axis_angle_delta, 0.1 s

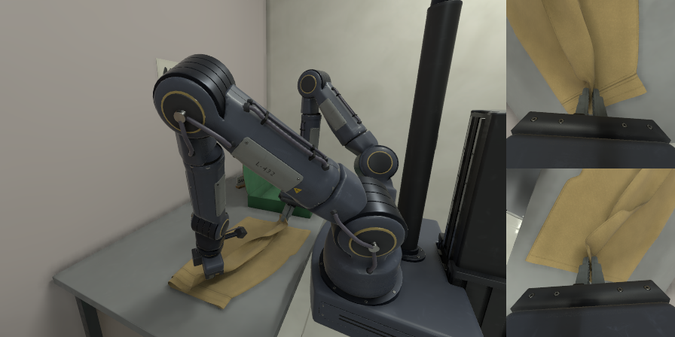R 364 -192 66, 30 25 -92, 74 55 39, 4. L 443 190 54, 30 -24 -92, -73 57 -39, 7. Base. Camera 43 620 520, 48 -84 -27, -87 -49 -2

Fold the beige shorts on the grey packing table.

right position: -0.8 -0.1 -0.7; rotation: 0.40 -0.41 0.82 1.8; gripper: 0.1
left position: -0.5 0.0 -0.4; rotation: -0.45 -0.37 -0.81 1.9; gripper: 0.8
